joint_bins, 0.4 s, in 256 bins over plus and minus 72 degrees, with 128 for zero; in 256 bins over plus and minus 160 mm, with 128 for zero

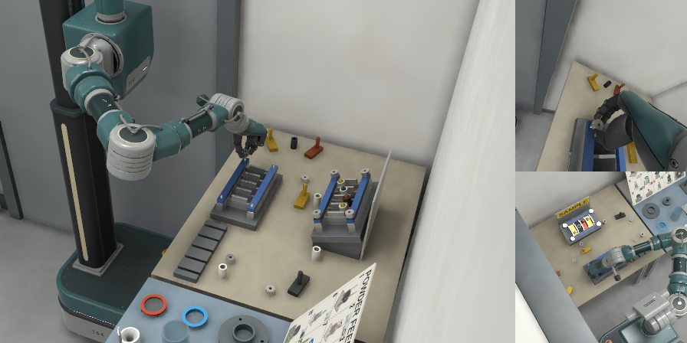R joints 87 45 -98 119 78 -46 8, 439 14 95, 0 0 -100, 34 94 0, 15, tips 15 30 124, 23 60 126, 6 59 126, -10 42 56, -22 42 51. Torso joints 634. Base. Camera 909 -1338 1170, -24 74 -63, 94 34 5

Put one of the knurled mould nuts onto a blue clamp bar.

128 128 128 128 128 128 128 0 128 128 128 128 128 128 128 128 128 128 128 128 128 128 128 128 128 128 128
